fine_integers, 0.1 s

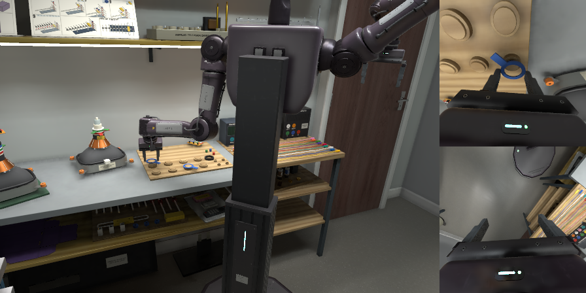R 286 -361 505, 0 0 -100, 19 98 0, 110. L 155 604 54, 28 20 -94, -58 82 0, 52. Base. Camera -1006 -219 661, 87 34 -36, 38 -93 3
28598,-36137,50529,3038,31229,13,11000,15477,60448,5441,-8477,26707,1532,5248,0,0,0

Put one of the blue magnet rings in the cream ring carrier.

28603,-36169,50530,3040,31230,14,11000,15610,61467,7708,-9416,26432,1704,4249,5,-13,-2
